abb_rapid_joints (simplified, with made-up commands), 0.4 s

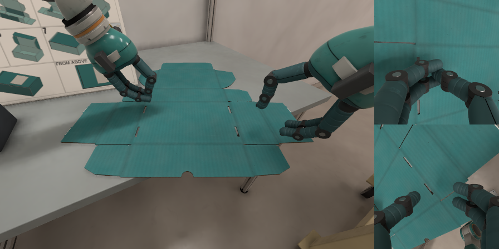R joints 66 71 -76 133 -129 61 38, 392 -164 76, 38 23 -90, -58 -70 -42, 44, tips 0 -31 146, 12 30 146, -12 30 147. L joints 69 53 -71 99 -104 57 -28, 498 100 51, 20 -35 -91, -2 -93 36, 0, tips 0 2 142, 12 0 145, -12 1 144. Torso joints 486. Base. Head 0 44. Camera 190 0 246, 72 0 -70, 0 -100 0
T_ROB_R: MoveAbsJ [66.2,70.8,-75.9,133.3,-128.8,60.8,38.2], v10, fine, tool0;
T_ROB_R: g_MoveTo 44.0;
T_ROB_R: Set_thumb [0.0,-31.1,145.5];
T_ROB_R: Set_index [11.5,30.1,146.4];
T_ROB_R: Set_middle [-11.5,29.7,146.8];
T_ROB_L: MoveAbsJ [69.0,52.6,-70.5,98.8,-103.6,56.6,-28.4], v10, fine, tool0;
T_ROB_L: g_MoveTo 0.0;
T_ROB_L: Set_thumb [0.0,1.9,142.4];
T_ROB_L: Set_index [11.5,-0.1,144.6];
T_ROB_L: Set_middle [-11.5,1.5,143.9];
Set_torso [485.8];
Set_base [0.0,0.0,0.0];
Set_head [0.1,44.1];

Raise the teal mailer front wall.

T_ROB_R: MoveAbsJ [63.4,62.8,-74.5,139.5,-137.9,75.9,63.8], v150, fine, tool0;
T_ROB_R: g_MoveTo 44.4;
T_ROB_R: Set_thumb [0.0,-31.5,145.7];
T_ROB_R: Set_index [11.5,30.2,146.3];
T_ROB_R: Set_middle [-11.5,30.0,146.9];
T_ROB_L: MoveAbsJ [69.8,47.2,-71.3,96.2,-106.4,56.7,-24.6], v100, fine, tool0;
T_ROB_L: Set_thumb [0.0,-18.3,128.8];
T_ROB_L: Set_index [11.5,17.0,134.3];
T_ROB_L: Set_middle [-11.5,17.0,134.3];
Set_base [0.2,0.0,0.0];
Set_head [0.0,44.0];
